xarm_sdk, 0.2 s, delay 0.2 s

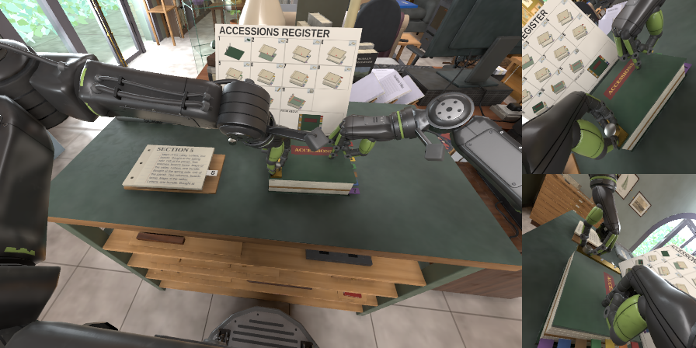R 497 -130 68, 7 35 -93, 19 92 36, 0, tips 21 44 80, 17 51 125, 6 44 75, -10 40 66, -20 34 61. L 435 15 79, -1 0 -100, -95 31 0, 16, tips 13 -33 124, 24 -63 125, 6 -65 124, -10 -41 57, -22 -41 51. Base. Head 7 49. Camera 97 9 432, 65 8 -75, 12 -99 0
right.set_servo_cartesian([496.9, -129.6, 68.4, 159.2, 0.2, 168.4])
right.set_gripper_position(0)
right.move_thumb(21.1, 44.1, 80.2)
right.move_index(16.6, 51.2, 125.5)
right.move_middle(5.9, 43.6, 74.6)
right.move_ring(-10.3, 39.9, 65.9)
right.move_little(-20.5, 34.3, 60.8)
left.set_servo_cartesian([434.6, 14.7, 79.4, 179.7, -0.2, -108.1])
left.set_gripper_position(144)
left.move_thumb(13.4, -33.1, 124.2)
left.move_index(23.9, -63.2, 125.4)
left.move_middle(5.6, -65.4, 124.4)
left.move_ring(-9.7, -41.3, 56.9)
left.move_little(-21.5, -40.9, 51.5)
base.move(0.0, 0.0, 0.0)
head.move(6.9, 48.8)

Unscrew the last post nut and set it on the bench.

right.set_servo_cartesian([495.7, -130.9, 57.0, 160.2, -0.2, 168.6])
right.move_thumb(21.0, 43.9, 79.9)
right.move_index(17.0, 47.8, 124.8)
right.move_middle(5.8, 43.1, 74.0)
right.move_ring(-10.1, 40.1, 66.3)
right.move_little(-20.2, 34.2, 60.8)
left.set_servo_cartesian([437.5, 12.6, 78.8, 179.7, 0.1, -56.1])
left.set_gripper_position(11)
left.move_thumb(18.4, -51.1, 118.2)
left.move_index(22.1, -55.0, 122.6)
left.move_middle(5.5, -59.0, 121.9)
left.move_ring(-9.8, -41.5, 56.3)
left.move_little(-21.5, -41.9, 50.5)
base.move(0.0, -0.1, 0.0)
